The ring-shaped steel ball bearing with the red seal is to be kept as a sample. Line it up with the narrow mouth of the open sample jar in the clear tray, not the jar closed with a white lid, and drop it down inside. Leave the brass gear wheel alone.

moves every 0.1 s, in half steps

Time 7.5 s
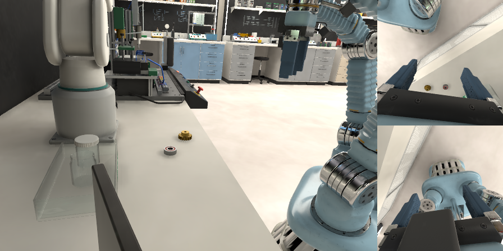C520 R584532464500600500557500582094e654504486 L564521407500600500443500418094e630504394

R502498500 L502496500500500500476
L496500502498504502500
L488506504496512502500
L472516507492522504500
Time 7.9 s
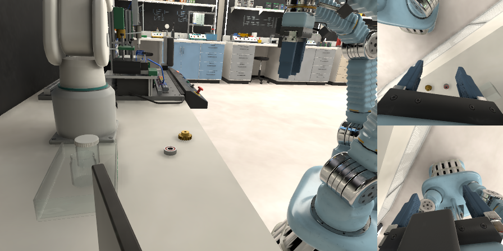C520 R584532464500600500557500582094e654504486 L563522408499600499441499420070e630504393

R502496500 L454524512488530506500
L439532517484536509500
L429538521484538509500
L425542521484540507500
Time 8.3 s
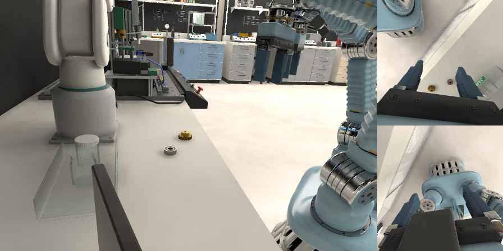C520 R584532464500600500557500582094e654504486 L549529411493599489423488438070e623503390

L423544523484538505500
L421546523482538505500e431502487
L421546523482538505500
L425546521482538505500
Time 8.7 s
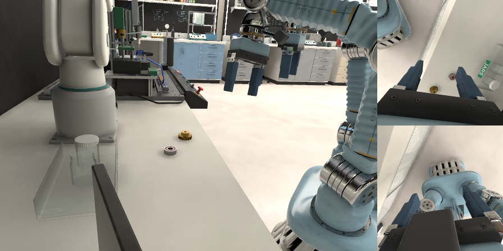C520 R584532464500600500557500582094e654504486 L534539416487597480410480462070e609503387

L425548521482538503500
L425550521480538503500
L425550521478536501500
L427550521478536501500
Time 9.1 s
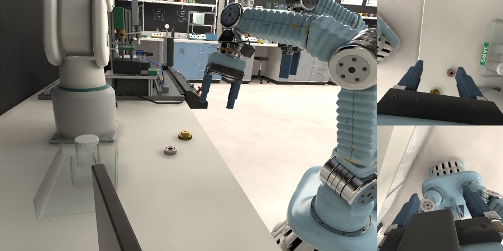C520 R584532464500600500557500582094e654504486 L521547419481594472404476485070e587509380

L427552523478536499500
L431554523478536499500
L431556523478536497500
L433558519476534497500e433538527
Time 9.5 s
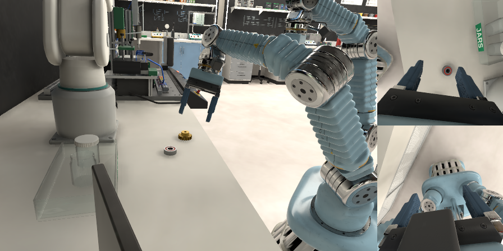C520 R584532464500600500557500582094e654504486 L505560424474589462403479516070e568519381

L435560517476534497500e441536530
L441560516474534495500
L445562514476534493500
L454556512474532493500
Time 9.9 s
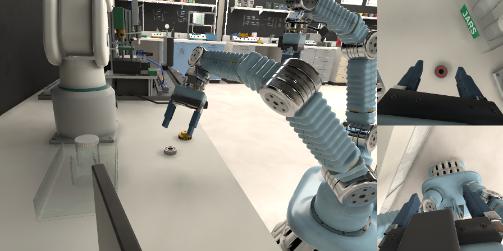C520 R584532464500600500557500582094e654504486 L493573427469583454409488540070e557526387

L464546507474532493500e475518527
L476532505476528495500e487510525
L484520503482522495500
L492512500488512496500
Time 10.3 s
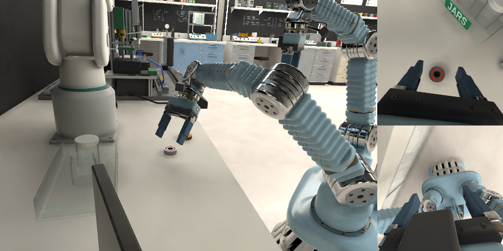C520 R584532464500600500557500582094e654504486 L488580428464577448417499556070e553529391

hold
L502498500
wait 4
L504494500
L504492500
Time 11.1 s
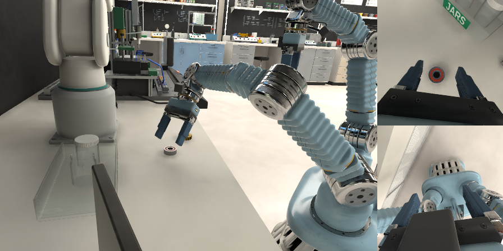C520 R584532464500600500557500582094e654504486 L488580428464577447418500557070e552530392

hold
hold
hold
L504508500
L504522498500502500500
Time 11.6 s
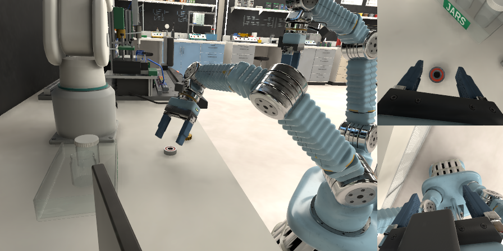C520 R584532464500600500557500582094e654504486 L488580428463577447418500557070e552530391

L504532498
L504532498
L504524500
L502514500
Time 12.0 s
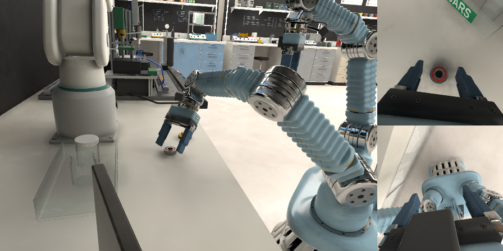C520 R584532464500600500557500582094e654505486 L489587427463576447418500557070e551531391

hold
hold
hold
L502496500502500500460
L502496500502500500460
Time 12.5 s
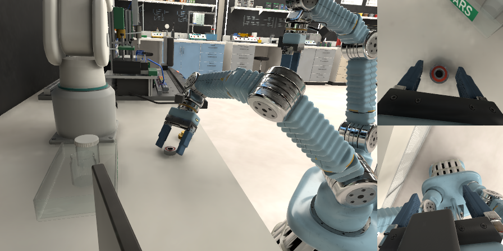C520 R584532464500600500557500582094e654504486 L489588428463577447418500557070e551531391

L502496500500500500460
L502496500500500500460
L502498500500500500460
L502498500500500500490
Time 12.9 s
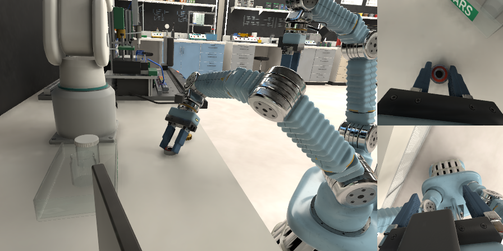C520 R584532464500600500557500582094e654504486 L489588428463577448418500557037e551531390

L502494500500500500490
L502482500500500500490
L502462500
L498430498500502500500
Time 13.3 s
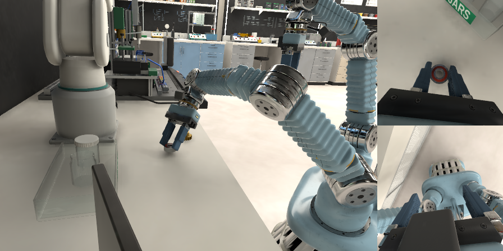C520 R584532464500600500557500582094e654505486 L489584427463577448418500557036e552530391

L492406490500506500500e518480497
L479394475500510502500e522480489
L466398459500514502500e521482483
L452418442498514502500e517488479
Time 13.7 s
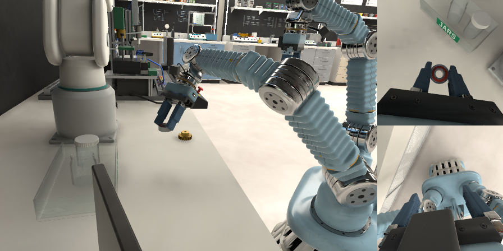C520 R584532464500600500557500582094e654504486 L484565422460577451423500563036e556526389

L439440426498514502500e509494476
L426464415498516502500e503502470
L424480413500516502500e497510468
L433496423500516502500
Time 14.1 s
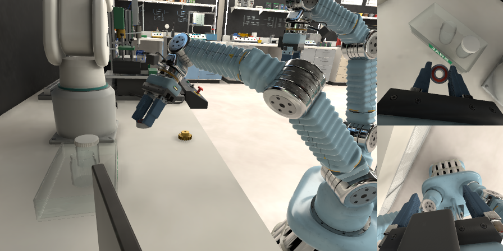C520 R584532464500600500557500582094e654504486 L469559406455577455429500571036e557526383

L443502434500514502500
L458504452500512502500
L473502469500510500500
L489500486
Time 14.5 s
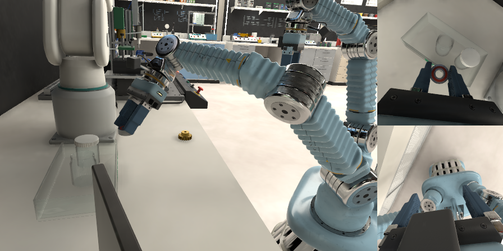C520 R584532464500600500557500582094e655504486 L461560397452577459435500576036e557528379

L498498496
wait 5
L502496502
hold
hold
hold
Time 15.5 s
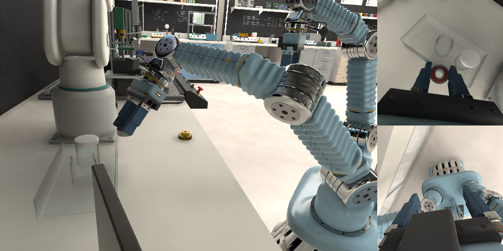C520 R584532464500600500557500582094e654504486 L461560397452577459435500576036e557528379

L492496492
L479496483
L459498468
L442500458
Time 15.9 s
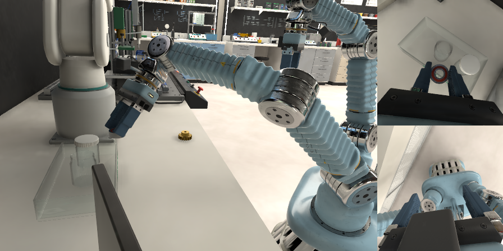C520 R584532464500600500557500582094e654504486 L456561393452577459435500576036e554530380

L434504453
L438506454
L446512460
L457516468
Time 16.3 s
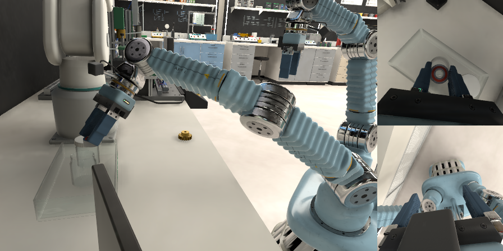C520 R584532464500600500557500582094e655504486 L444563384452578459435500576036e546539384

L469520477
L481522487
L492516492
L498512496
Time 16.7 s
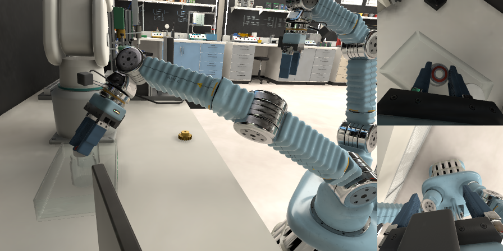C520 R584532464500600500557500582094e655504486 L440568382452577459435500576036e543543385

hold
hold
hold
L502496502500500500510
L502496502500500502508
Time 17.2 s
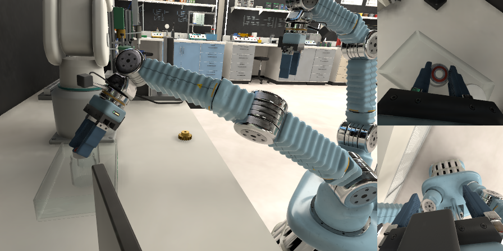C520 R584532464500600500557500582094e655504486 L440568381452577459435500576040e543543385

hold
hold
hold
L504486502
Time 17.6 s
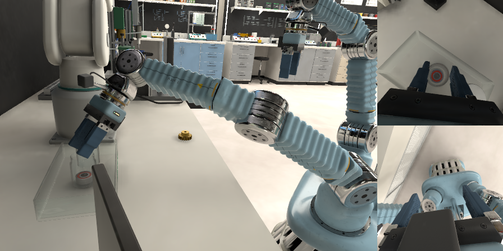C520 R584532464500600500557500582094e655504486 L440569382451577459435499576044e543543384

L506474502500500500540
L510452508500500500540
L519436513500500500540
L533424527500500500533
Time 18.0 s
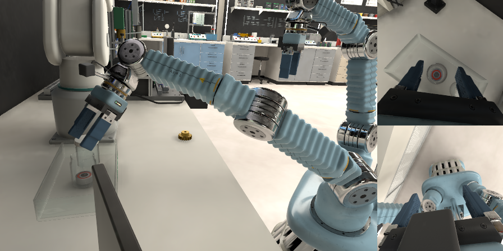C520 R584532464500600500557500582094e655504486 L441561383451577459435499576076e543542388

L546424536e517474515
L550434540e520470505
L548448538
L539462530
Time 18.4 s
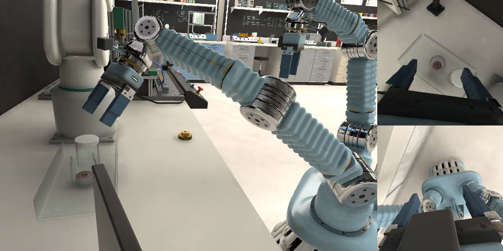C520 R584532464500600500557500582094e654504486 L450549390451577459435499576094e548535389

L529474523
L514488511
hold
hold
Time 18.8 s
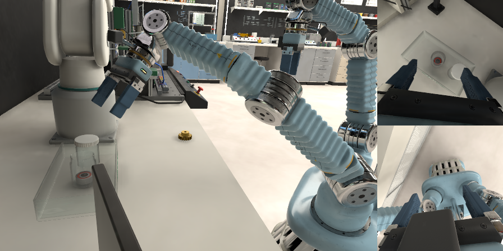C520 R584532464500600500557500582094e654504486 L453546393451577459435499576094e550533389

hold
hold
hold
hold
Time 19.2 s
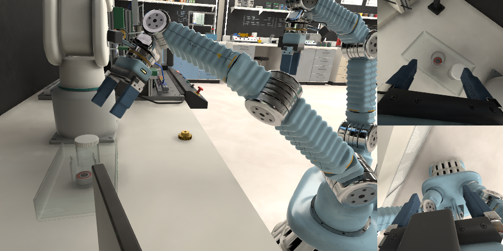C520 R584532464500600500557500582094e655504486 L453546393451577459435499576094e550533389

hold
hold
hold
hold
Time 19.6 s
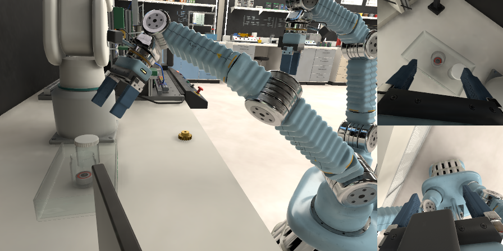C520 R584532464500600500557500582094e655504486 L453546393451577459435499576094e550533389

done
